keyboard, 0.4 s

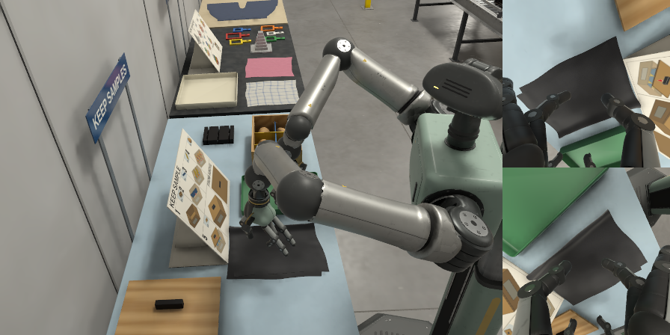R 73 935 1006, 1 100 -3, 84 -2 -55, 46, tips 0 -33 145, 23 103 129, 0 31 147, -23 102 129. L -26 934 876, -3 100 -3, -85 -1 52, 47, tips 0 33 145, 23 -102 129, 0 -31 147, -23 -103 129. Base. Camera 1052, -3 60 80, 100 5 0

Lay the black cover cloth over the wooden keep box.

R> a36 r7 w1 i1 q25 j1 L> d37 r6 s55 i2 q24 l1
